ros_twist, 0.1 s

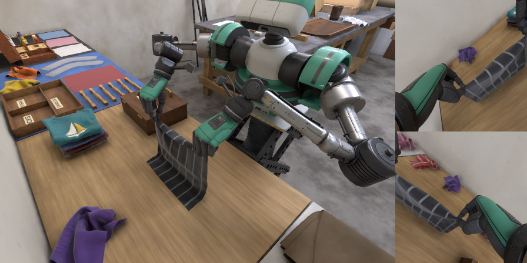R 488 -131 198, 5 8 -100, 99 14 6, 0, tips 15 43 122, 16 56 124, 6 45 63, -10 43 56, -22 42 51. L 486 104 197, 7 -9 -99, -98 18 -9, 0, tips 16 -43 122, 17 -54 124, 7 -45 63, -10 -43 56, -22 -42 51. Base. Camera 798 430 641, -52 -58 -63, -75 66 0

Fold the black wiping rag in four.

right_twist: {linear: {x: -0.081, y: -0.002, z: -0.087}, angular: {x: -0.02, y: 0.20, z: 0.00}}
right_gripper: {position: 0.000}
right_thumb: {thumb_x: 0.000, thumb_y: 0.000, thumb_z: 0.000}
right_index: {index_x: 0.000, index_y: 0.000, index_z: 0.000}
right_middle: {middle_x: 0.000, middle_y: 0.000, middle_z: 0.000}
right_ring: {ring_x: 0.000, ring_y: 0.000, ring_z: 0.000}
right_little: {little_x: 0.000, little_y: 0.000, little_z: 0.000}
left_twist: {linear: {x: -0.084, y: 0.002, z: -0.089}, angular: {x: -0.03, y: 0.20, z: 0.00}}
left_gripper: {position: 0.000}
left_thumb: {thumb_x: 0.000, thumb_y: 0.000, thumb_z: 0.000}
left_index: {index_x: 0.000, index_y: 0.000, index_z: 0.000}
left_middle: {middle_x: 0.000, middle_y: 0.000, middle_z: 0.000}
left_ring: {ring_x: 0.000, ring_y: 0.000, ring_z: 0.000}
left_little: {little_x: 0.000, little_y: 0.000, little_z: 0.000}
cmd_vel: {linear: {x: 0.000, y: 0.000}, angular: {z: 0.00}}
